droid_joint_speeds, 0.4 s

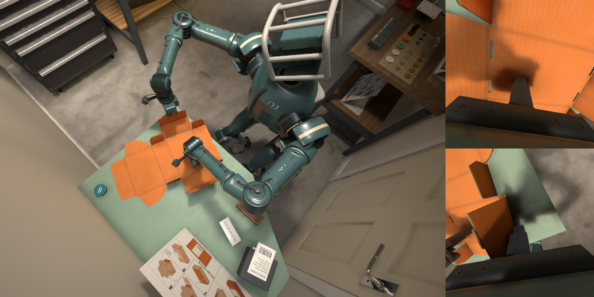R joints 95 48 -95 103 101 -77 54, 459 -163 70, 1 23 -97, 0 -97 -23, 0. L joints 101 22 -111 99 98 -68 71, 444 46 15, 2 -8 -100, -3 -100 8, 0. Torso joints 286. Base. Camera 517 336 981, -22 -27 -94, -90 43 8

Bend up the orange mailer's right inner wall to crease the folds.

[0.20, 0.33, -0.05, 0.42, -0.04, -0.27, 0.12, 1.00, 0.00, 0.00, 0.00, -0.01, 0.01, -0.01, -0.01, 1.00, 0.000, 0.000, 0.000, 0.000]
